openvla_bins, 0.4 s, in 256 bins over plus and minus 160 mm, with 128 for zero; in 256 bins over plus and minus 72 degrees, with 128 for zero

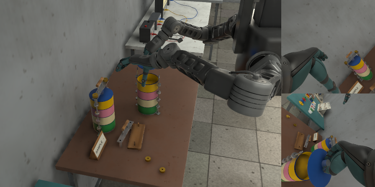R 45 -185 1625, -31 64 70, -68 37 -64, 20, tips 15 28 124, 23 63 125, 6 64 125, -10 43 56. L -34 -73 1226, -40 68 61, 79 59 -14, 96, tips 15 12 123, 21 -106 124, 4 -106 125, -13 -107 122. Base. Camera 1125, -1 -81 -58

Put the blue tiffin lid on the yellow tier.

128 137 122 128 125 127 15 128 128 128 128 128 128 128 128 128 128 128 128 128 128 128 128 128 128 255 128 128 128 128 128 128 128 128 128 128 128 128 128 128 128
